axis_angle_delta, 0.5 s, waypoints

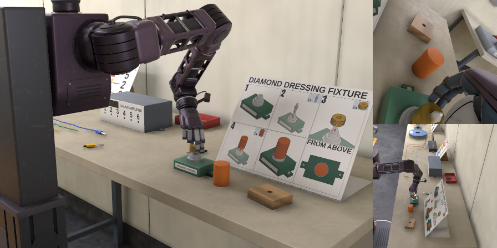R 416 -67 923, 0 1 -100, -49 -87 0, 44, tips 12 11 104, 20 67 105, 6 68 105, -9 34 55, -18 32 50. Base. Camera -503 -943 1322, 69 68 -25, 71 -71 0

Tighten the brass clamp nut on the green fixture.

position: 0.1 -0.1 0.0; rotation: 0.00 -0.01 1.00 64.3; gripper: 4.4; thumb: 0.0 0.0 0.0; index: 0.0 0.0 0.0; middle: 0.0 0.0 0.0; little: 0.0 0.0 0.0
base: 0.0 0.0 0.0
